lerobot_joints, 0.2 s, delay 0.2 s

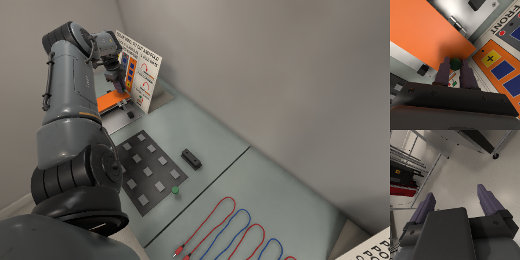R joints -55 56 -92 135 -72 -93 13, -417 -257 950, -78 -20 -59, 15 86 -49, 94. L joints 11 107 -81 49 -35 54 27, 52 891 878, -1 -1 -100, 58 82 -1, 24. Torso joints 335. Base. Head 72 52. Camera 184 71 1462, 20 59 -78, 95 -32 0
{"right_j1.pos": -54.8, "right_j2.pos": 56.0, "right_j3.pos": -92.0, "right_j4.pos": 135.4, "right_j5.pos": -72.1, "right_j6.pos": -93.4, "right_j7.pos": 12.6, "right_grip.pos": 100, "left_j1.pos": 11.4, "left_j2.pos": 106.8, "left_j3.pos": -81.5, "left_j4.pos": 48.6, "left_j5.pos": -35.4, "left_j6.pos": 53.9, "left_j7.pos": 27.5, "left_grip.pos": 26, "t1.pos": 334.7, "forward.pos": 0.0, "left.pos": 0.0, "turn_left.pos": 0.0, "pan.pos": 71.5, "tilt.pos": 51.7}

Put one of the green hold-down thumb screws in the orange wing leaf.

{"right_j1.pos": -54.8, "right_j2.pos": 56.0, "right_j3.pos": -92.0, "right_j4.pos": 135.5, "right_j5.pos": -72.0, "right_j6.pos": -93.4, "right_j7.pos": 12.5, "right_grip.pos": 100, "left_j1.pos": 5.6, "left_j2.pos": 108.9, "left_j3.pos": -83.5, "left_j4.pos": 52.5, "left_j5.pos": -21.5, "left_j6.pos": 54.9, "left_j7.pos": 5.1, "left_grip.pos": 14, "t1.pos": 334.5, "forward.pos": 0.0, "left.pos": 0.1, "turn_left.pos": 0.0, "pan.pos": 71.5, "tilt.pos": 51.7}
